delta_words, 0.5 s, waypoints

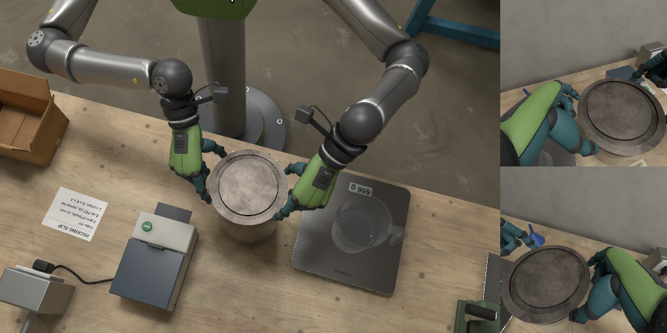R -65 863 289, 47 87 -14, -28 -1 -96, 60, tips 9 -4 123, 11 99 124, 6 44 73, -10 41 64, -22 39 59. L 65 864 255, -47 87 11, 24 1 97, 59, tips 10 3 123, 11 -98 124, 6 -44 73, -10 -41 65, -22 -40 58. Camera 2033, 0 94 34, 100 0 0

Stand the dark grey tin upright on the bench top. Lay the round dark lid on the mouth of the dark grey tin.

R right 6 down 6 away 1 ccw 1 close 15t506504501i504494502m500500500r500500499l500500500 L left 7 down 6 away 3 cw 1 close 15t505496501i504508502m500500500r500500500l500500500
